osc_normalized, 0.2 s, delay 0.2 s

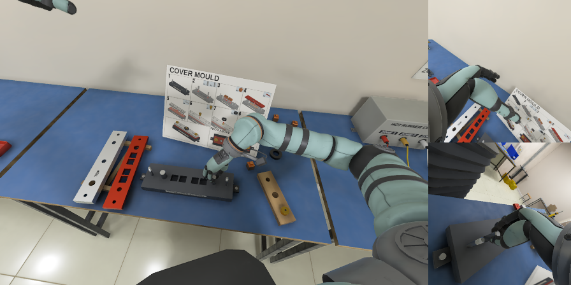R 388 -112 66, 2 7 -100, -19 98 7, 5, tips 13 29 105, 21 47 105, 6 47 105. L 461 98 511, 41 -75 -52, -86 -51 7, 81, tips 13 10 103, 18 -89 104, 3 -89 105. Base. Head -16 45. Camera 127 -22 580, 60 -19 -77, -27 -96 3

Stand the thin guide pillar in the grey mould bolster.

[0.000, 0.000, 0.000, 0.000, 0.000, 0.000, 1.00, 0.000, 0.000, 0.000, 0.000, 0.000, 0.000, 0.000, 0.000, 0.000, 0.000, 0.000, 0.000, 0.000, 0.000, 0.000, -1.00, 0.000, 0.000, 0.000, 0.000, 0.000, 0.000, 0.000, 0.000, 0.000, 0.000, 0.000, 0.000, 0.000, 0.000]
